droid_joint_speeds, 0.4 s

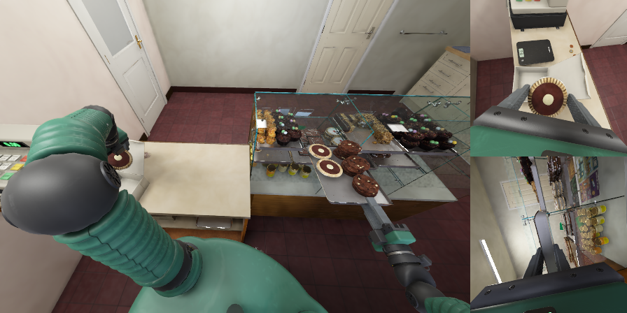R joints 79 36 35 135 103 61 98, 504 -320 1154, 92 37 -13, -12 -5 -99, 25. L joints 54 4 -5 109 159 -43 42, 258 627 1222, 2 49 -87, 100 -3 0, 89. Torso joints 731. Base. Head 25 52. Camera 103 30 1712, 56 26 -79, 42 -91 0

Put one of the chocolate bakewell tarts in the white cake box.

[0.00, 0.00, 0.00, 0.00, 0.00, 0.00, 0.00, 1.00, 0.39, 0.40, 0.04, -0.25, -0.11, 0.11, 0.24, 0.19, 0.000, 0.000, 0.000, 0.000, 0.00, 0.00]
